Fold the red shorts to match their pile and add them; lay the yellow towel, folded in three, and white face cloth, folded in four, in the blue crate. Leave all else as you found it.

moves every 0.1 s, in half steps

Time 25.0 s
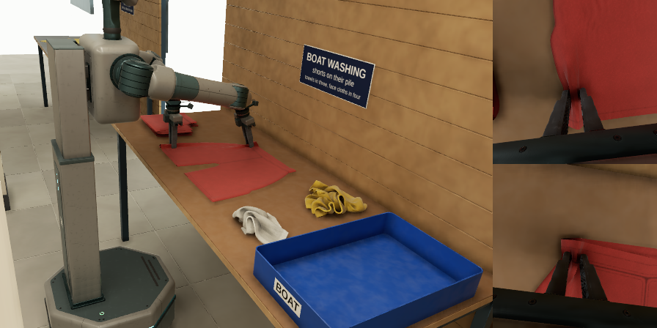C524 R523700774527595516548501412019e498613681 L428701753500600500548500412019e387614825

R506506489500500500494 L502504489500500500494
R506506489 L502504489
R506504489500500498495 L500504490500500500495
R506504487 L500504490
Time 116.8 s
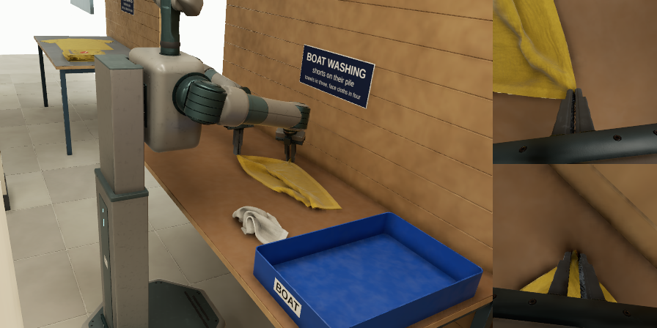C524 R571700733514594532591500459016e553614630 L506687709500600500412500452003e445604766

hold
hold
R499504496500500500494
hold
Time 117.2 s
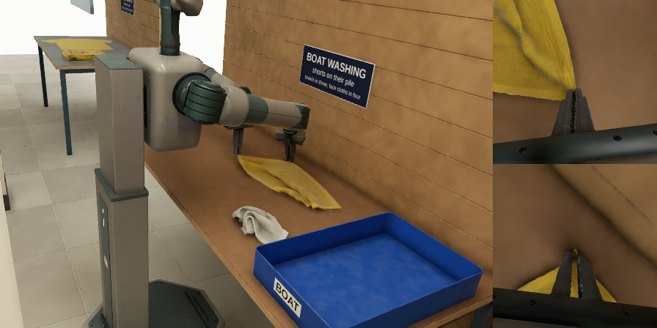C524 R571700733514594532591500459010e553614630 L506687709500600500412500452003e445604766

hold
hold
R499502496498500500496
hold
R499504496
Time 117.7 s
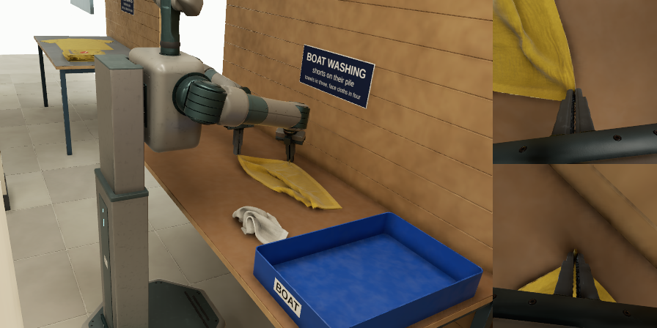C524 R571700733514594532591500459005e553614630 L506687709500600500412500452003e445604766

hold
hold
R499504496500500500490
hold
